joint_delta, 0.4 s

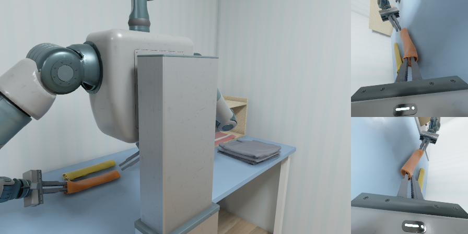R joints 3 55 -41 108 -67 31 -145, 437 -172 49, 27 86 -43, 56 22 80, 11. L joints 10 49 -49 105 -71 28 -141, 456 112 38, 27 -88 -39, -56 19 -81, 12. Torso joints 832. Base. Camera -556 467 563, 68 -70 -22, -71 -70 1

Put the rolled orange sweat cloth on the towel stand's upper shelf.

L493505508500510505489499 B500500500
